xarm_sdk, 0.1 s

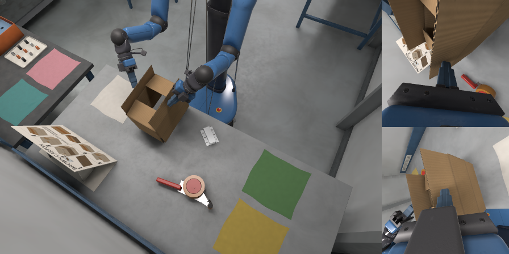R 606 -81 291, 46 52 -72, -17 -74 -65, 0. L 602 127 294, 50 -51 -70, -19 72 -67, 0. Base. Camera 1016 551 1239, -34 -27 -90, -53 85 -5
right.set_servo_cartesian([606.2, -80.8, 291.4, -137.8, -14.6, -25.9])
right.set_gripper_position(0)
left.set_servo_cartesian([602.1, 126.7, 293.9, -136.2, 15.4, -151.2])
left.set_gripper_position(0)
base.move(0.0, 0.0, 0.0)

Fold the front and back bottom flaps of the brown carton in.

right.set_servo_cartesian([606.2, -83.4, 307.4, -139.5, -9.7, -31.6])
left.set_servo_cartesian([601.4, 128.9, 311.8, -137.0, 10.9, -144.9])
